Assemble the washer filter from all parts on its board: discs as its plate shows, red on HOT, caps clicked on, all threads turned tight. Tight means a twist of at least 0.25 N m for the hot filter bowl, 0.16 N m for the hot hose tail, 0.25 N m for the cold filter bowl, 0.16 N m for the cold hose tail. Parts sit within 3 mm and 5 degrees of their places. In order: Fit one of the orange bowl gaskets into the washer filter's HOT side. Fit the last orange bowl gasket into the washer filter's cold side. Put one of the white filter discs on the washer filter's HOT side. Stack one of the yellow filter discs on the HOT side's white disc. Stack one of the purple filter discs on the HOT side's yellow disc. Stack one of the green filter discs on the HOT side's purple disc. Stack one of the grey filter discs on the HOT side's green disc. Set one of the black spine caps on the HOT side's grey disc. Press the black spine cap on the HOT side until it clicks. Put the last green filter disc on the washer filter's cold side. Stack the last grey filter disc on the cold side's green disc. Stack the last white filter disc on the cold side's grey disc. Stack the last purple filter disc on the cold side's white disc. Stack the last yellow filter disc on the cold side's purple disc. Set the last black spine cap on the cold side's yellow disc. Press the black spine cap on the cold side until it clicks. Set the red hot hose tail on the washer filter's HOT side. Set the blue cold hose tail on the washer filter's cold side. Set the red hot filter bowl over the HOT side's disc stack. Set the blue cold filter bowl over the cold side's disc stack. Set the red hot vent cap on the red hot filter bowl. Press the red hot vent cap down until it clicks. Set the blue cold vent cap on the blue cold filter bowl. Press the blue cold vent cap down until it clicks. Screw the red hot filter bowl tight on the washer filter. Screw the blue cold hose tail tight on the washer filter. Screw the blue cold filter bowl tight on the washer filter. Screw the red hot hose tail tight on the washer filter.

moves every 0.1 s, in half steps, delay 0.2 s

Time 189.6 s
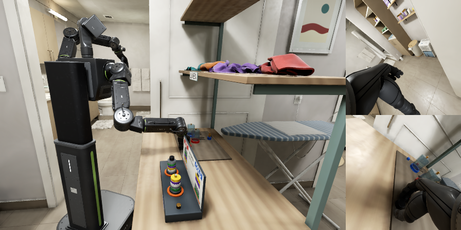C515 R513620485500600500535500594033t513517605i520563605m505562606r492533555l482533550e437565445 L396503611500600500469500405080t513510603i518411604m503410605r489410602l476412586e313451578

hold
R497498497
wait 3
Rt500504500i500498500m500496500
R498498499500498500500t500506500i500492500m500494500
Rt500506500i500489500
Rt500505500i500495500m500494500
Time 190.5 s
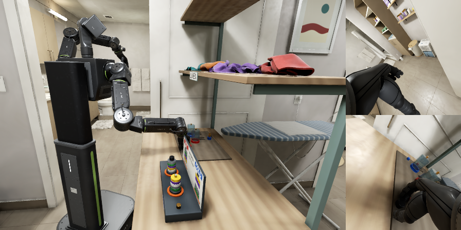C515 R513620485500600500535500594031t513517605i520562605m505561606r492533555l482533550e437565444 L396503611500600500469500405080t513510603i518411604m503410605r489410602l476412586e313451578

Rt500505500i500496500m500495500
Rt500504500
Rt500504499i500497500m500498499
Rt501509497i499495498m500495497r500500498l500500498
R496494499500502500500t501514495i499493497m500493496
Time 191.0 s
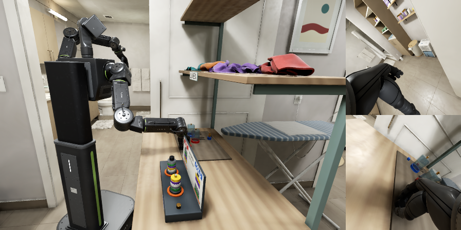C515 R513620485500600500534500594017t513524605i520554606m505554606r492533555l482533550e437565444 L396503611500600500469500405080t513510603i518411604m503410605r489410602l476412586e313451578

R495486496500504500500t501513496m500494497r500500497
R489472488500508500500t501513496l501500498
R481458476500514500500m499494498r500500498
R468446457500522500500t500510497i499495499m499495498r500500498l501500498
R456438438500532500500r500500498l500500498
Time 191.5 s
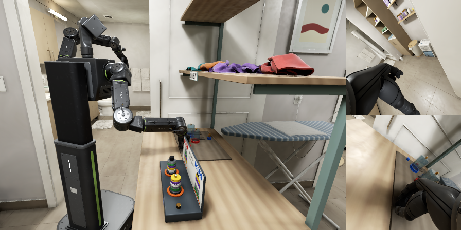C515 R513618484500600500536500593014t513525604i520552605m506553605r492533552l482533547e435564443 L396503611500600500469500405080t513510603i518411604m503410605r489410602l476412586e313451578

R448434417500540500500t500511497i499494499r500500498
R444434400500546500500t501513496i499493498m500494498r500500498l500500498
R445438390500548500500t501515495i499492497m500493497r500501498
R449442383500548500500l500501498
R455446379500548500500t501516495i499491497m500492497
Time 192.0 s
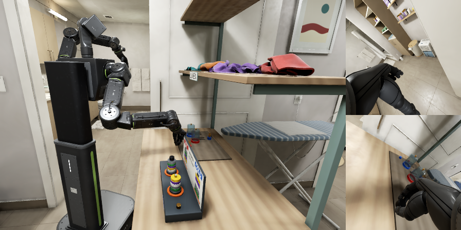C515 R504606470500600500557500582014t513526604i520552605m505553605r492533550l482533545e418558436 L396503611500600500469500405080t513510603i518411604m503410605r489410602l476412586e313451578

R460450376500550500500r499501499e427458485
R466456372500550500500e439458487
R471460369500550500500
R477464365500548500500t501513496i498493498m500494498r500501499l500501499e465482498
R483466365500548500500t501515495m500493498e483510511
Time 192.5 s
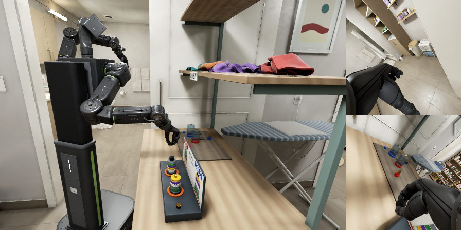C515 R496596446500600500581500558013t513526604i520551605m505552605r491535548l482534543e404550433 L395503611500600500469500405080t513510603i518411604m503410605r489410602l476412586e313451578

R490468363500548500500t501516495i498492498r500501499e505534521
R497472361498548499500m500492497e528546524
R503476362497548501500t501515495i499491497e542536514
R510482362499548502500t501513496i499492497e550514496
R518486362499548502500t500512496m500493497e555494483
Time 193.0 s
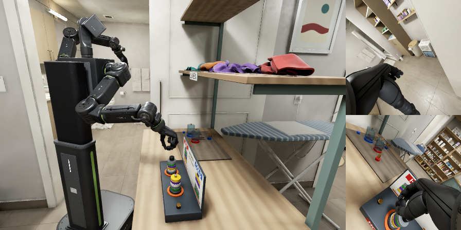C515 R494589418501600500596499529014t513526604i520552605m505553605r492536547l482535542e405554436 L395502611500600500469500405080t513510603i518411604m503410605r489410602l476412586e313451578

R526488365498546499500t500511497i499493498m500494498e565486478
R530492377498542499500i499494498e567482479
R532496397497538501500t501512496
R526500424497532501500
R520500454497524501500
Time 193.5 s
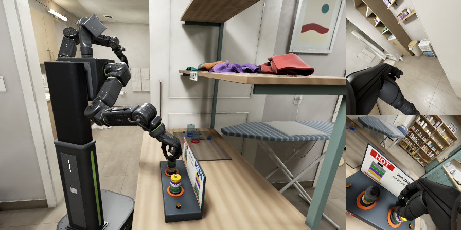C515 R499586390500600501600500495014t512525604i520551605m505553605r492536547l482535542e417552432 L395502611500600500469500405080t513510603i518411604m503410605r489410602l476412586e313451578

R510500476498518499500
hold
R501498496498506499500t501509498i499495499m501495498
hold
Rm500495498
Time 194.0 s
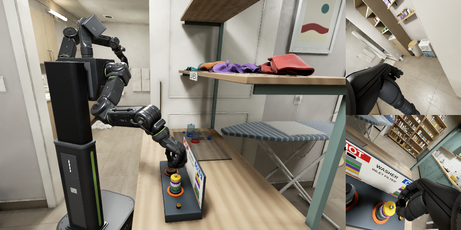C515 R501587383500600501599500483014t512525604i520552605m505553605r492536547l482535542e421551431 L396502611500600500469500405080t513510603i518411604m503410605r489410602l476412586e313451578

R499500502m500496498
Rt501509497
Rt501508498i499496498
Rt501507498m500497499
Rt501508498
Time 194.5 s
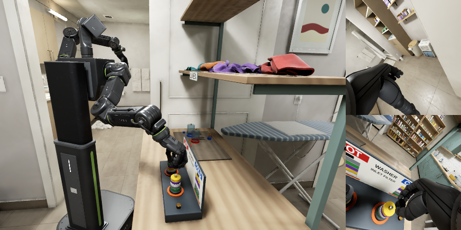C515 R501587383500600500598500482015t513525604i520551605m506553605r492536547l482535542e421551431 L396502611500600500469500405080t513510603i518411604m503410605r489410602l476412586e313451578

Rt501511497i499495498m499495498
Ri498494498
Rt501512497
Rm500495498
hold
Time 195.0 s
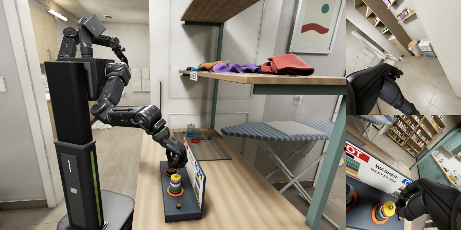C515 R501587383500600500598500482014t513525604i520552605m505553605r492536547l482535542e421551431 L395502611500600500469500405080t513510603i518411604m503410605r489410602l476412586e313451578

Rt501511497
hold
R499502502
R499516504
R500534506
R498538506
R499534504
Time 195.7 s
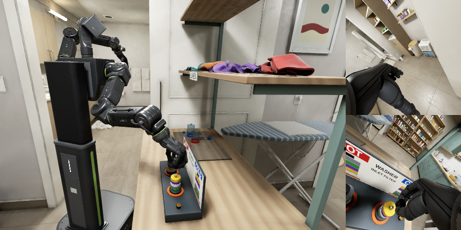C515 R502588384500600500598500482014t513525604i519552605m505553605r492536547l482535542e421552432 L395502611500600500469500405080t513510603i518411604m503410605r489410602l476412586e313451578

R497526501
R498522499
R497520501
R499518502
hold
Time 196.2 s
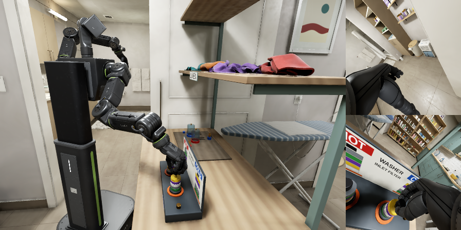C515 R501595384500600500598500482014t513525604i519552605m505553605r492536547l482535542e422554433 L395502611500600500469500405080t513510603i518411604m503410605r489410602l476412586e313451578

R498508499t501513496i499493498m500494498
Rt501515496i499492498m500493498
hold
Rt501511497i499494498m500495498
Rt501509497
